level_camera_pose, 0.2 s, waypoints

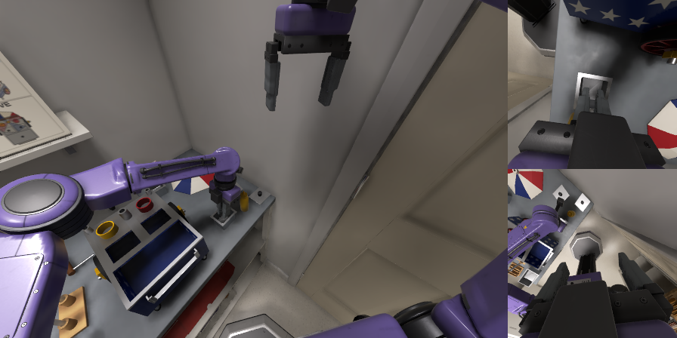R 81 117 310, 0 100 0, 98 0 21, 94. L -106 515 332, -13 98 -16, -80 0 61, 14. Base. Head -12 43. Camera 573, 0 68 73, 100 0 0
R520529327500600500598500521094 L474629333487598484420500561014 B500500500 E500500

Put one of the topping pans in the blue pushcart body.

L473633333487598484421500561014
